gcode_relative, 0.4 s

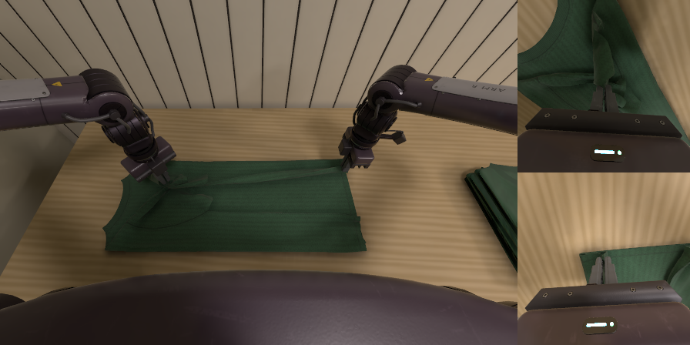R 496 -270 37, 0 0 -100, -100 0 0, 4. L 436 268 69, 0 1 -100, 73 -68 0, 4. Base. Head 0 58. Camera 125 0 602, 53 0 -85, 0 -100 0

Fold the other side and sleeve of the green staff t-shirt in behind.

T1 G91 G1 X-11.9 Y-0.3 Z-9.5 A0.0 B0.0 C0.0 S2.8
T2 G91 G1 X-28.5 Y-0.2 Z-26.4 A-0.1 B0.0 C-10.4 S3.6
